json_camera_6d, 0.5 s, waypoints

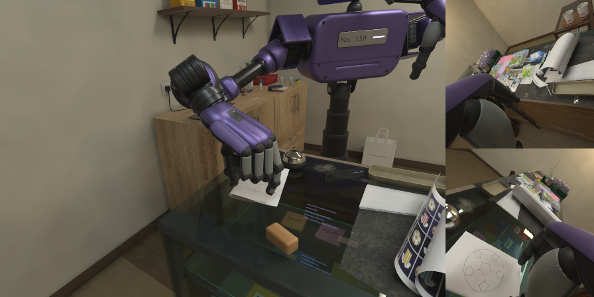R 83 97 714, 9 92 39, 84 14 -52, 57, tips 25 24 218, 26 137 219, 11 76 130, -17 70 115, -37 68 104. L 706 -230 812, 8 92 40, -17 -38 91, 168, tips 26 19 216, 37 -182 218, 7 -183 219, -22 -184 213, -49 -181 180. Camera 423, -7 -92 -39
{"right": {"position": [0.083, 0.097, 0.714], "rotation": [0.535, -0.378, 0.756, 0.840, 0.139, -0.525], "gripper": 0.057, "thumb": [0.025, 0.024, 0.218], "index": [0.026, 0.137, 0.219], "middle": [0.011, 0.076, 0.130], "ring": [-0.017, 0.070, 0.115], "little": [-0.037, 0.068, 0.104]}, "left": {"position": [0.706, -0.230, 0.812], "rotation": [-0.983, 0.134, -0.124, -0.167, -0.379, 0.910], "gripper": 0.168, "thumb": [0.026, 0.019, 0.216], "index": [0.037, -0.182, 0.218], "middle": [0.007, -0.183, 0.219], "ring": [-0.022, -0.184, 0.213], "little": [-0.049, -0.181, 0.180]}}

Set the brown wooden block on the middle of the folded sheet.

{"right": {"position": [0.098, 0.067, 0.604], "rotation": [0.729, -0.322, 0.603, 0.679, 0.232, -0.697], "gripper": 0.060, "thumb": [0.026, 0.023, 0.218], "index": [0.026, 0.141, 0.219], "middle": [0.011, 0.076, 0.130], "ring": [-0.017, 0.070, 0.115], "little": [-0.037, 0.069, 0.104]}, "left": {"position": [0.706, -0.231, 0.813], "rotation": [-0.983, 0.133, -0.126, -0.167, -0.376, 0.911], "gripper": 0.168, "thumb": [0.026, 0.019, 0.216], "index": [0.037, -0.182, 0.218], "middle": [0.007, -0.183, 0.219], "ring": [-0.022, -0.184, 0.213], "little": [-0.049, -0.181, 0.180]}}
